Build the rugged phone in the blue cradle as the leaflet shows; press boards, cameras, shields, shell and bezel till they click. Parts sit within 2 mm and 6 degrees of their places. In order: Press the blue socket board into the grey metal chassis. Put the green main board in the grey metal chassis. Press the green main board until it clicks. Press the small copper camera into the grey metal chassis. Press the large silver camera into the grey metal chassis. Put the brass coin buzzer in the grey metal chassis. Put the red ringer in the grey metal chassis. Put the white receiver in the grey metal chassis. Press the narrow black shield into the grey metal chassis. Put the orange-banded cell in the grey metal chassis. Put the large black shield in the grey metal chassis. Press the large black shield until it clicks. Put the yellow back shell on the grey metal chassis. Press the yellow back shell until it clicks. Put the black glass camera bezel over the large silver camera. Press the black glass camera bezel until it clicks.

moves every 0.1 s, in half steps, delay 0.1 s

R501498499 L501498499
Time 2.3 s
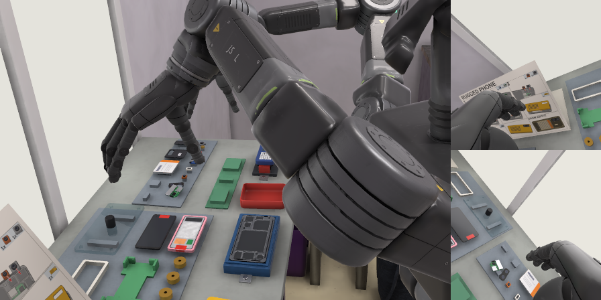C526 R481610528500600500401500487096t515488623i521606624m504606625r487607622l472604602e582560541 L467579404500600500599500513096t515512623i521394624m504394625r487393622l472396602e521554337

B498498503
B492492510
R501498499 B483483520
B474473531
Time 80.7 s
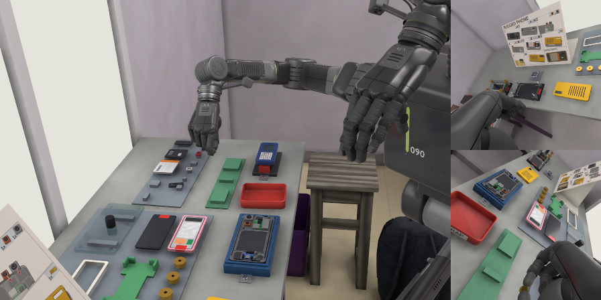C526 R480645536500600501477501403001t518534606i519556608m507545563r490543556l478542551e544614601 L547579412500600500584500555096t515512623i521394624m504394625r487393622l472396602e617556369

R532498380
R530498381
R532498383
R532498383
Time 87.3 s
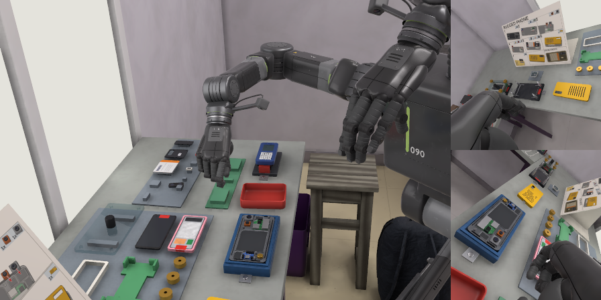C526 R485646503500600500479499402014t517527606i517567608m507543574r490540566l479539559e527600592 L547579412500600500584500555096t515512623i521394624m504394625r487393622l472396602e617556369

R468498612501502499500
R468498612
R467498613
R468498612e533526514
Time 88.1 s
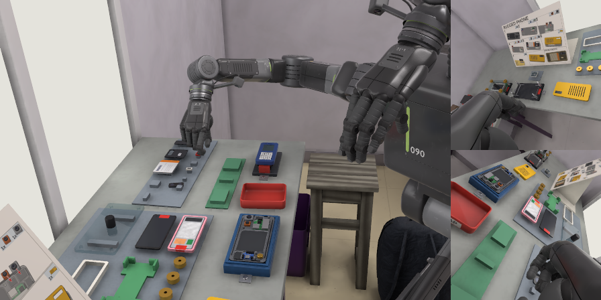C526 R472646546500600499478500402014t517527606i517567608m507543574r490540566l479539559e543612601 L547579412500600500584500555096t515512623i521394624m504394625r487393622l472396602e617556369

R469510607e499502499
R473526592
R478540572
R486544544
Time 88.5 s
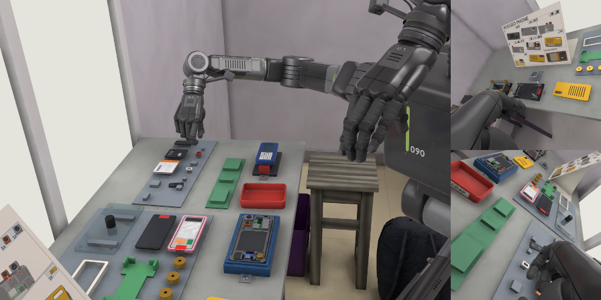C526 R467649565500600499478499402014t517527606i517567608m507543574r490540566l479539559e543613601 L547579412500600500584500555096t515512623i521394624m504394625r487393622l472396602e618556369

R494536521
R499522504
hold
hold
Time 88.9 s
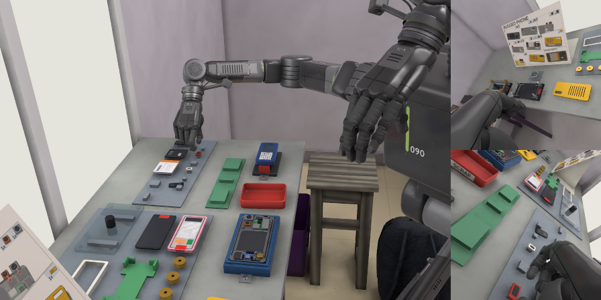C526 R465656570500600500478500402014t517527606i517567608m507543574r490540566l479539559e543612601 L547579412500600500584500555096t515512623i521394624m504394625r487393622l472396602e618556369

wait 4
R503496497
hold
hold
hold
R501510499500502500500
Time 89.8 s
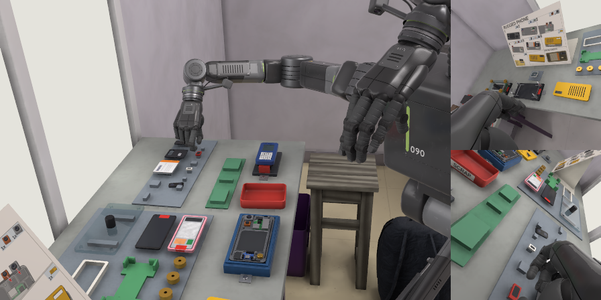C526 R465656569500600500478500402014t517527606i517567608m507543574r490540566l479539559e543612601 L547579412500600500584500555096t515512623i521394624m504394625r487393622l472396602e618556369

R504520498
R504526498500502500500
R503520500
R501512499
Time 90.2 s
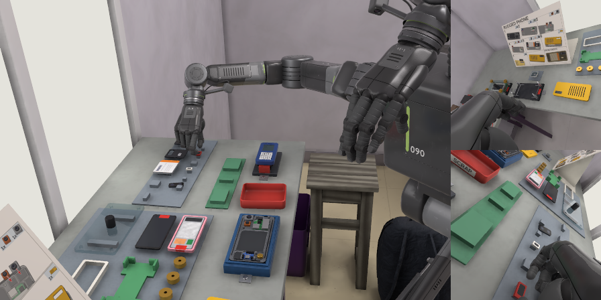C526 R466659569500600500477500403014t517527606i517567608m507543574r490540566l479539559e544613601 L547579412500600500584500555096t515512623i521394624m504394625r487393622l472396602e618556369

R501506499
R500502497
hold
hold
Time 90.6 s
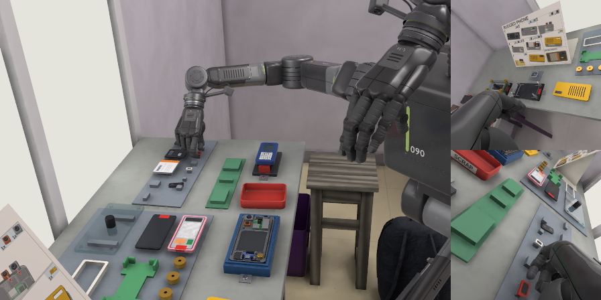C526 R466661569500600500477500403014t517527606i517567608m507543574r490540566l479539559e544613601 L547579412500600500584500555096t515512623i521394624m504394625r487393622l472396602e618556369

Rt500503500i500497500
Rt500505500i501495500
Ri501495500
Ri501495500
Ri500495500
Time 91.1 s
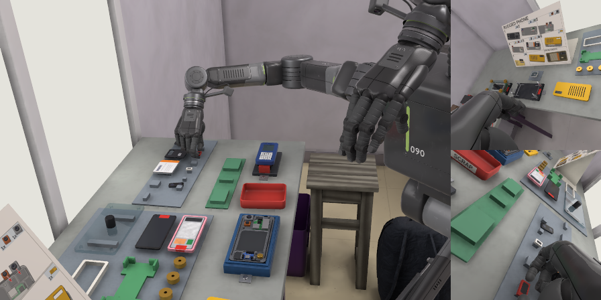C526 R465661569500600500477500403008t517530606i518563608m507543574r490540566l479539559e544612601 L547579412500600500584500555096t515512623i521394624m504394625r487393622l472396602e618556369

Rt500499499i500498499
Rt500502498i500497497m500500498r500500498l500500498
Rt500505497i501495496m500500497r500500497
R501496499m500500497l501500497
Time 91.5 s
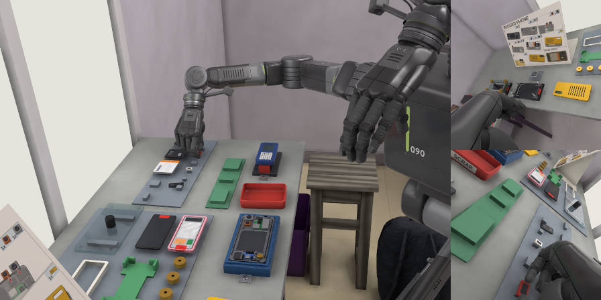C526 R465661569500600500477500403008t517530606i518561608m507543574r490540566l479539559e544612601 L547579412500600500584500555096t515512623i521394624m504394625r487393622l472396602e618556369

R501490499t500506497i501493497m500500497r500500497
R501480499m500500497r500500497l501501497
R501468499m500500497
R501460499m500500497r500500497l500500498
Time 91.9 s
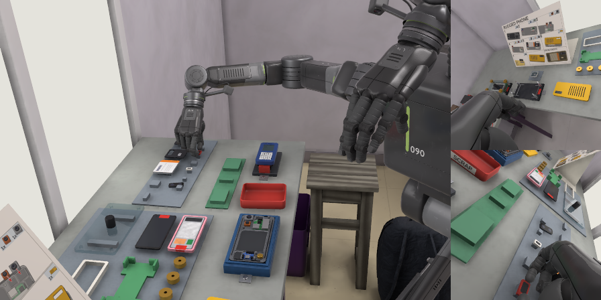C526 R465660569500600500477500403007t518531606i518562608m507543569r490540562l479539556e544612601 L547579412500600500584500555096t515512623i521394624m504394625r487393622l472396602e618556369

R501468499m500500497r500500497l500500498
hold
Rm500500497r500501498l500501498
hold
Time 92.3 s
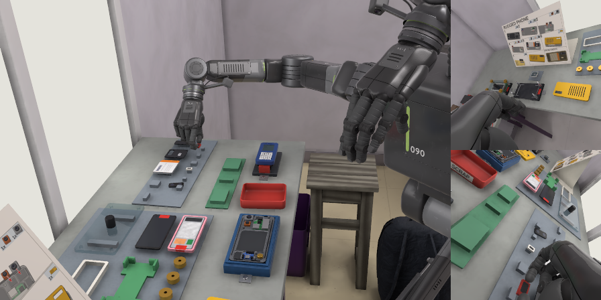C526 R466655569500600500477500403007t518531606i518562608m507543566r491540559l479540553e543612601 L547579412500600500584500555096t515512623i521394624m504394625r487393622l472396602e618556369

hold
R502478491m500501499r499501499l500501499
R505460480
R512450451e499504499
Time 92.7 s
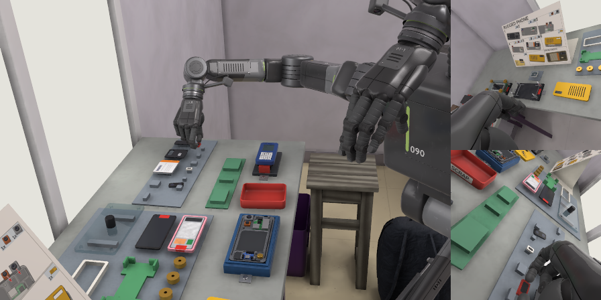C526 R466653569500600500477500403007t518531606i518562608m507544563r490541557l479541552e543612601 L547579412500600500584500555096t515512623i521394624m504394625r487393622l472396602e618556369

R517456423m500501499r500501499e499504499
R524468397500498500500e494502497
R526482383
R527492376
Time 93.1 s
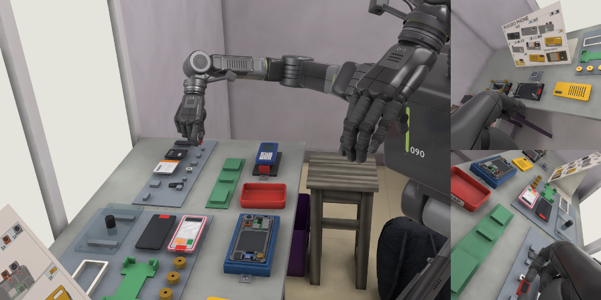C526 R469646554500600500478500403008t518531606i518562608m507545563r490542556l478542551e543612601 L547579412500600500584500555096t515512623i521394624m504394625r487393622l472396602e618556369

R527498376
R527498373
R529498374499498501500
R527498373
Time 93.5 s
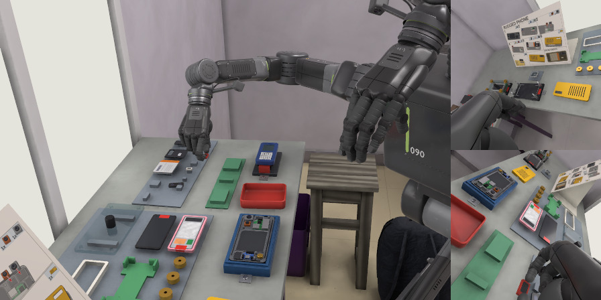C526 R474645531500600500478500402008t518531606i518562608m507545562r490542556l478542551e539609599 L547579412500600500584500555096t515512623i521394624m504394625r487393622l472396602e617556369

R527498376
R529498374499498499500
R529498374
R529498374e437450445 Le497500500
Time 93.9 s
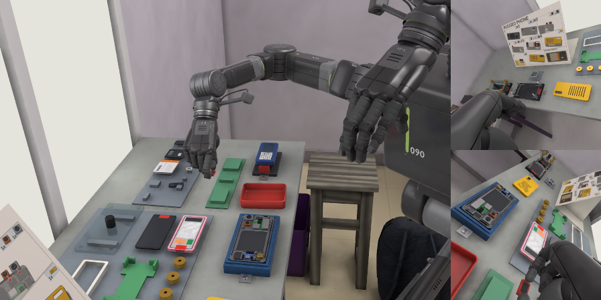C526 R479645508500600500480500402008t518531606i518562608m507545562r490542556l478542551e530602594 L547579412500600500584500555096t515512623i521394624m504394625r487393622l472396602e617556369

R529498374e435444435
R527496376
R529498377499498501500
R527498376
